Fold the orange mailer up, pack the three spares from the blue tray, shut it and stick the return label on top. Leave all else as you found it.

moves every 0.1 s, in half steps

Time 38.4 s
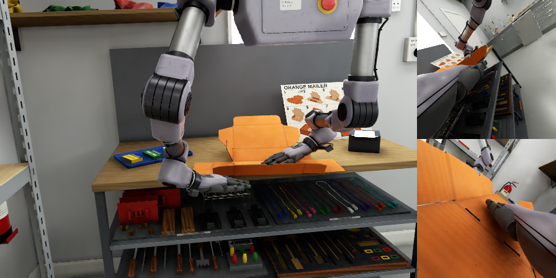C513 R572614557472596492406471483029t556604574i530643598m505654601r480644598l456622585e609543495 L508616502535592519420540456026t555396574i530361602m505349606r480358601l456378585e476520432

L400490513501506499500
Rr501489511 L403486521501508499500
Ri499494506 L409480529500512500500
Ri499495505 L409476538500514500500
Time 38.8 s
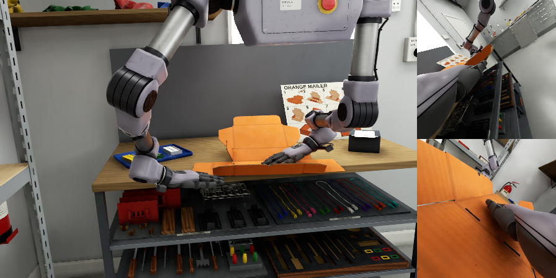C513 R572614557472596492406471483029t556604574i530643598m505654601r480644598l456622585e609543495 L487612507537591518417541461026t555396574i530361602m505349606r480358601l456378585e457517441

Rm500477519 L411476539500514500500
Ri499495504 L431482553499514499500
Ri499495504 L465492569499512499500
L495502586500510497500
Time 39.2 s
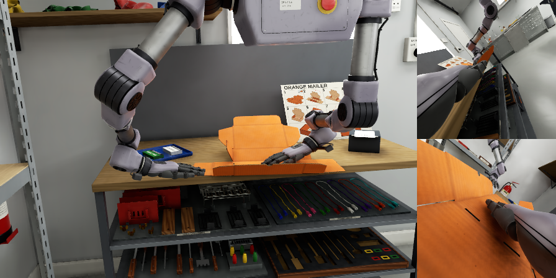C513 R572614557471596492406471483029t556604574i530642598m505654602r480644598l456622585e609543495 L473608517539591514414541469026t555396574i530361602m505349606r480358601l456378585e448518454

Ri499495504 L507506597500508497500
R510524490i499496504 L510506592499506501500
R505522491 L508506582497504509500
R503520494i499497503 L508510565495504517500
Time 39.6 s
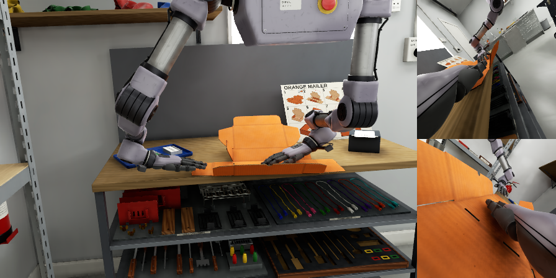C513 R572613557472596492406471483028t556604574i530642598m505653602r480644598l456622585e609543495 L474609539539591511412540474026t555396574i530361602m505349606r480358601l456378585e455528470

R500518497i499497504r501490510 L506512547494502527500
R499518499 L502516530494500527500
Rr501491509 L500524517496500516500
Rr501491508 L499522507499500507500i501496495m500499498
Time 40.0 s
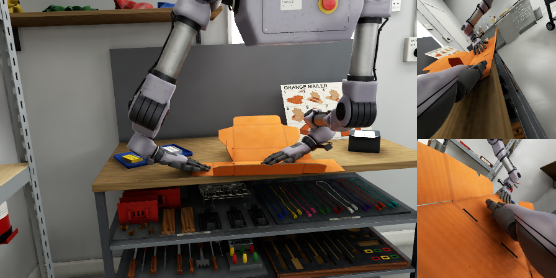C513 R572613557473596492406472481027t556604574i530641599m505652603r480643600l456622585e608543496 L475613547525596507407526474028t555396574i530359600m505347603r480357600l456378585e461532474

L497518500i500498497m500500499
Rr501492507 Li500499498r500499498
Rr501493506 Li500503503m500504504r500499498
Ri500499501m500480517 Li500500498m500502501r500499498
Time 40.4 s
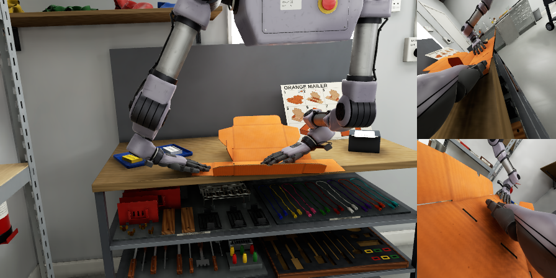C513 R572613557472596492406471481027t556604574i530641599m505652603r480642600l456622585e608543496 L474614547527596508407528475030t555396574i530357597m505346601r480355598l456378585e461533476

R503518494r501493507 L500512500i500503502m500504504r500499498
R503514494m500481516r501492507 L499516499i500499497m500502500r500499497
R503512494i500500501r501493507 L501516487495492509500i500500497m500505503r500499497
R504514490498502482500m500482515 L505514472495486509500i500503501m500504502r500499497
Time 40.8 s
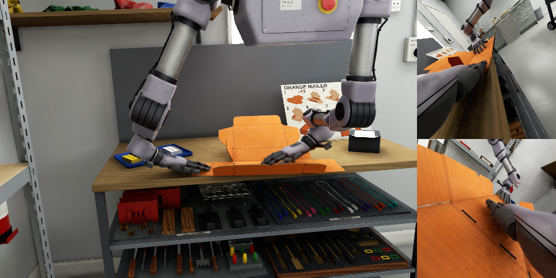C513 R572612557474596492406472481027t556604574i530641600m505651604r480641600l456622585e607543495 L475614546526596509408528472031t555396574i531355594m505344598r480354596l456378585e461533475

R504516487i500501499m500483515 L507512457495484509500i500502499m500502500r500500498
R504516484498504484500i500502498m500483514r501495505 L507512446496486507500m500503502r500499497
R504516482498504484500i500502497m500484514r501495505 L505510442496486507500i500501501r500499497
R504516479498504484500r501496505 L507510443497488506500m500504505r500499497
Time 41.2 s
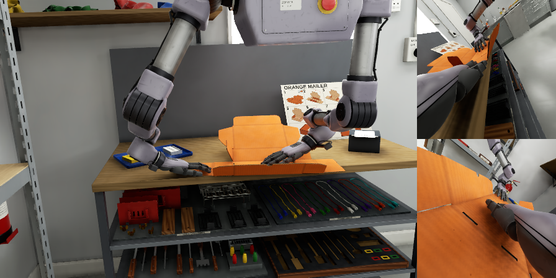C513 R572612556474596492405473484028t556604574i530643598m505651604r480642600l456622585e607543493 L476614539524596511412526461032t555396574i531355592m505344595r479352593l456378585e460530464

Ri500502498m500485513r501497504 L504508455497492506500i500502504m500505506r500499497
Ri500502497m500486513r500498503 Lm500505507r500499497
Rm500486513 Li500503505m500506508r500499496
R504516487m500486513 Li499504505m500506509
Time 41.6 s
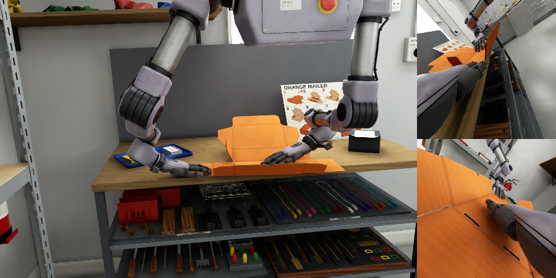C513 R572612556474596492405474485028t556604574i530642599m505653603r480644599l456622585e607543492 L477614535523597512413526458032t555396574i531354593m505343596r479351592l456378585e459528459

Ri500501499r500499501 Li499504506r500499497
Ri500502497m500486513 L500498492i499506507m500507509r500502503
Rr500499501 L500480497496504504500m500507509r501506509
Ri500500499m500486513r500498502 L496476521496510504500i499504504r501505507
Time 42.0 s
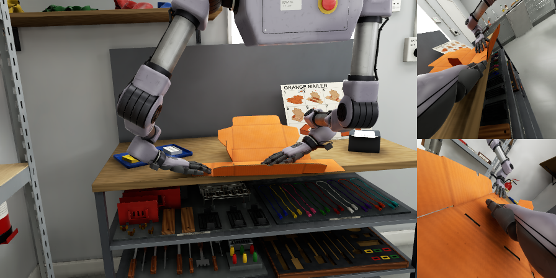C513 R572613555475596492405474486028t556604574i530642599m505653603r480645598l456622585e607543491 L477612536523597510412525460027t555396574i530359599m505348603r480354596l456378585e458527458

Ri500501498m500486513 L490486554499518504500m500506507
R503498491i500502497r500498502 L491500571500520503500i500499499m500499500r500500501
R503472491i500502496m500486512 L493510557500516500500i500497498m500497497
R503468491500498489500r500499500 L497520530500510500500
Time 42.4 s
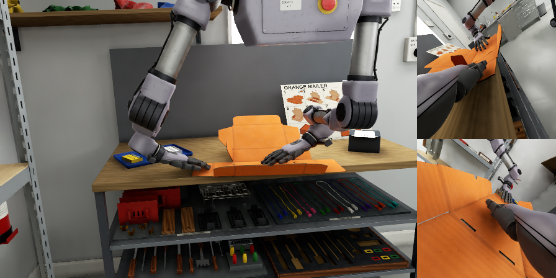C513 R572609554477597492404476485023t556604574i530641600m505644611r480643600l456622585e606543490 L475612548524597508408525471029t555396574i530357597m505347603r480355597l456378585e461532472

R504484496500502492500i500502497m500489508r500501498 L500526511m500500499
R504496501500504494500i500500499m500495504r500502498 L501524501499500501500m500501500
R503502503500504497500m500498502r500502498 Lr500500499
R504504501500504497500i500501499m500500501 L503512489497496506500i500503503m500504505r500501501
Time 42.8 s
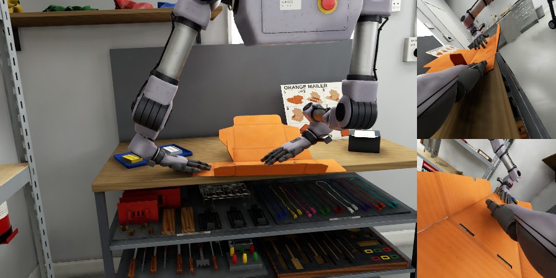C513 R573608554479598492403479487021t556604574i530639602m505641614r480644598l456622585e605542488 L475614549526596508408527472032t555396574i531354594m505343597r480353594l456378585e462534477

R504504501500506497500i500501499m500501500 L503510473497490506500m500505507r500502503
R503502500499506499500i500501498m500501499 L506510459497486506500i499504505m500506508r500503504
R503504497500506500500i500502498m500501499 L506510450497488506500
R504504498500506500500i500502498m500503497 L506510450497488506500m500506507
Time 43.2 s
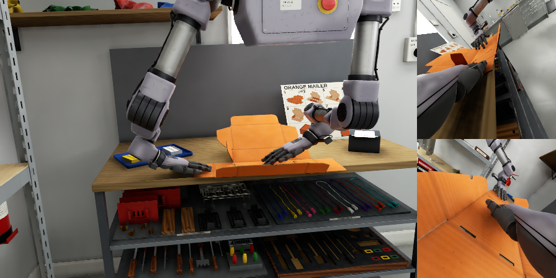C513 R573608555479598493403479492023t556604574i530640601m505644611r480644597l456622585e606542487 L476614543525596510411527464032t555396574i531354594m505343597r480352594l456378585e461531469

R504504498499506499500i500501498m500504496 L504510452497488506500i499505506m500506508r501504505
Ri500502498m500505495 L505510460497492506500m500507508r501505506
Ri500502497m500508492 Lm500508509
Li499506506m500509510r501507507
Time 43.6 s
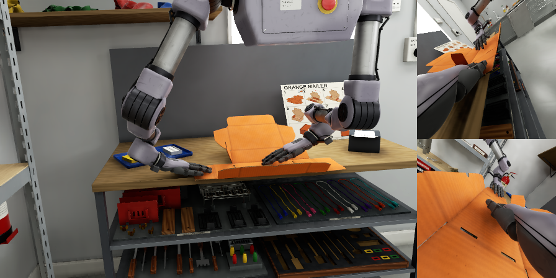C513 R574608555480598493402479494028t556604574i530642599m505651604r480644597l456622585e606542487 L477614538525596512413527459032t555396574i531355595m505344598r480353595l456378585e460529461

Li499506507r501506506
Ri500499500 Li499507507r501507507
Ri500503496 Lm500509510
Li499507507m500510511
R500502494 Lm500510511
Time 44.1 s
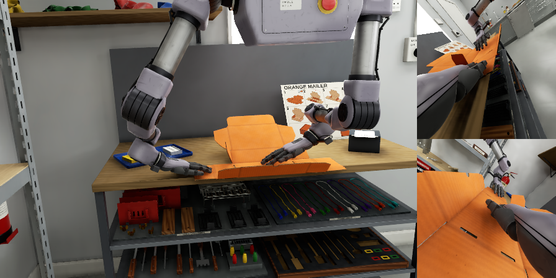C513 R574608555480598493402479494028t556604574i530640601m505653602r480644597l456622585e606542487 L477614539525596512413528459030t555396574i530357596m505345600r480355597l456378585e460529461

Li499507507m500510511
R500500494 Li499507508m500511511
Ri500499500 Lm500511512r501506506
Ri500503496 L495514487495500509500i499507508r501506507
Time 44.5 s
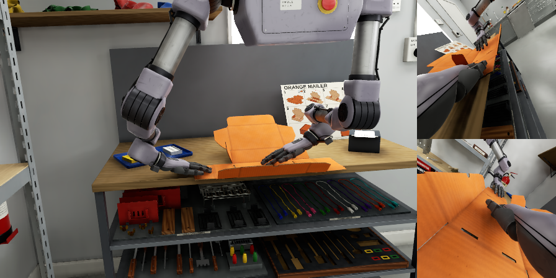C513 R574608554480598493402479494027t556604574i530639602m505653602r480644597l456622585e606542486 L477614539526596513413528459030t555396574i530357597m505345601r480356597l456378585e460529461

R501506496 Li499506507
R505522491500502500500 Lm500510511
R510538487500504500500 L495508490m500510510
R507542487500504500500 L494482497495502509500i499506506
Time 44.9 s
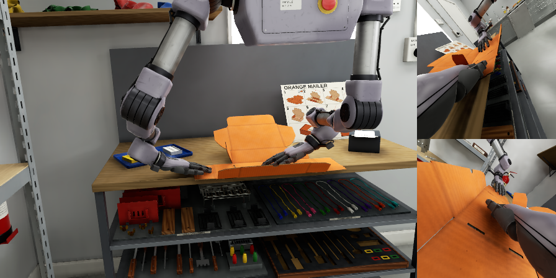C513 R574613553478597494403478495031t556604574i530644597m505657598r480647594l456622585e608542486 L477613539525596512413528459028t555396574i530358599m505347602r480357599l456378585e459529461

R504540490 L492460512496502507500i499505505
R501532493i500499500m500496505r500498503l500499501 L482456549499504501500i499505504m500508508r500502502
Rm500496506l500499501 L476464587501504496500i500496496m500498498r500496496
Rr501496506l500499502 L476472607503506494500i501494494m500493493r499495494
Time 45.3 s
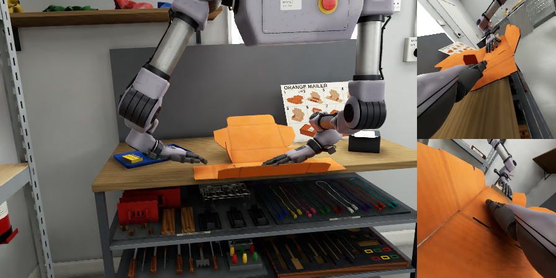C513 R574615553474596495404473496034t556604574i531647593m505659594r479650591l455624583e610543487 L473605552526596512412529462023t555396574i530361601m505354610r480359601l456378585e456528468

Ri500497503m500492509r501495507l500499502 L483482602503506494500
Ri500496504m500490512r501492509 L497502602501506496500m500495494r500498497
Rm500489513r501491511l501498503 L511522604500506497500
Ri499496504m500489513r501490511l501497504 L521532605500506497500m500498498
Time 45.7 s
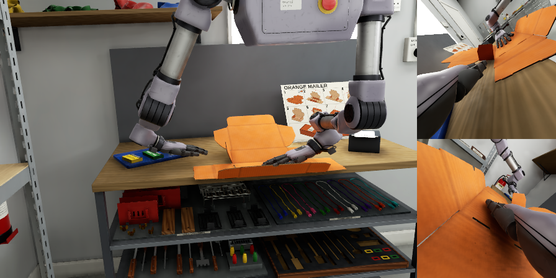C513 R574615553473596495404473496033t556604574i531646593m505658596r479649592l455624584e611543487 L474606571530595511412532466029t555396574i530357597m505348603r480356597l456378585e463533493

Ri499496504m500488513r501492510 L521530597501506499500
Ri499496503m500490512r501491511l501497503 L522522576501506499500
Ri500497502m500489512r501491511l501497503 L524516556503506500500
Ri500498501m500487514r501490511 L524516545503504500500
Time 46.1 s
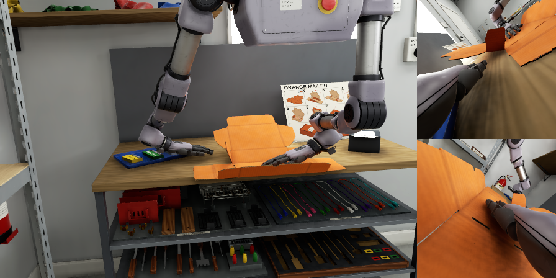C513 R574615554473596495404472495032t556604574i531646593m505658596r479648593l456622585e611543487 L480611590533594512411535471029t555396574i530357597m505346602r480356597l456378585e470529520

Ri500498501m500488513l501498502 L545512540504508498500
Ri500498501m500485515 L579506533507516498500
Ri500497502m500487514r501488513 L601502524508518500500
Ri500496504m500485516r502487514l501498502 L600496520510516501500
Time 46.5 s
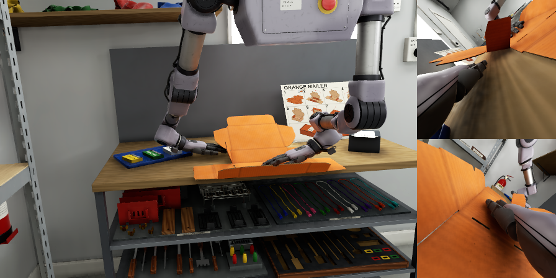C513 R574615554472596496404472495032t556604574i531645593m505657597r480648594l456622585e611543487 L497612597535593513409537483029t555396574i530357597m505346602r480356597l456378585e479524533

Rm500484517r502486514l501498503 L595490518510516501500
Ri499496505 L594486520511518503500
Ri499496505r502485514 L578476510513518501500
Ri499496505m500484516r502485515 L554458493514516502500
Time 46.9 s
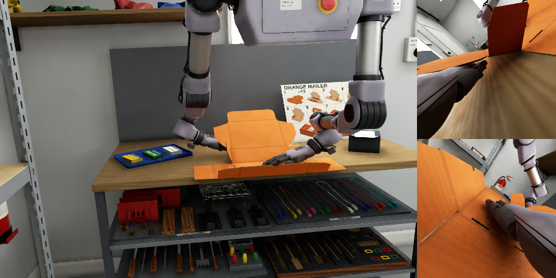C513 R574614554472596496404472495031t556604574i530643594m505656598r480646595l456621586e611543487 L515607601536592517407537498029t555396574i530357597m505346602r480356597l456378585e490529531

Ri499496505m500483517l500499501 L535450478514516502500
Ri499496506m500482517 L537452472514518505500
Rm500482518r502485515 L539458468510514507500
Ri499496506m500481518r502484515 L537468458504506507500t499500500
